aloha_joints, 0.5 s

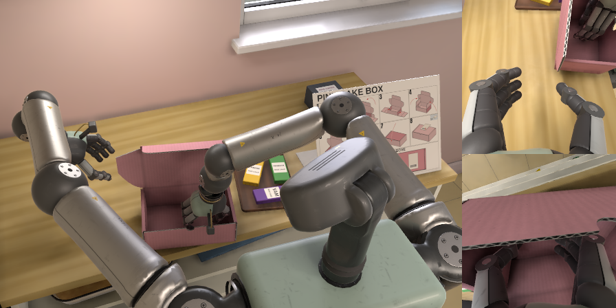R joints 110 -4 -112 93 -65 2 105, 529 97 885, 29 5 -96, 13 99 9, 53, tips 0 -36 145, 23 33 147, 0 34 146, -23 34 146. L joints 110 35 -130 42 -66 71 101, 683 329 1010, 7 -65 -76, -99 7 -14, 59, tips 0 39 145, 23 -37 146, 0 -38 147, -23 -38 147. Torso joints 660. Base. Camera -328 332 1920, 70 -25 -67, -31 -95 3
[1.926, 0.604, -2.262, 0.731, -1.160, 1.234, 1.760, 0.47, 0.000, 0.039, 0.145, 0.023, -0.037, 0.146, 0.000, -0.038, 0.147, -0.023, -0.038, 0.147, 1.923, -0.074, -1.959, 1.617, -1.127, 0.029, 1.839, 0.42, 0.000, -0.036, 0.145, 0.023, 0.033, 0.147, 0.000, 0.034, 0.146, -0.023, 0.034, 0.146, 0.660, 0.000, 0.000, 0.000]

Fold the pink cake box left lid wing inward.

[1.767, 0.461, -2.321, 0.420, -0.915, 1.565, 2.124, 0.48, 0.000, 0.039, 0.145, 0.023, -0.038, 0.146, 0.000, -0.038, 0.147, -0.023, -0.038, 0.147, 1.908, -0.084, -1.975, 1.617, -1.122, 0.015, 1.838, 0.42, 0.000, -0.035, 0.145, 0.023, 0.039, 0.149, 0.000, 0.034, 0.146, -0.023, 0.034, 0.147, 0.658, 0.000, 0.000, 0.000]
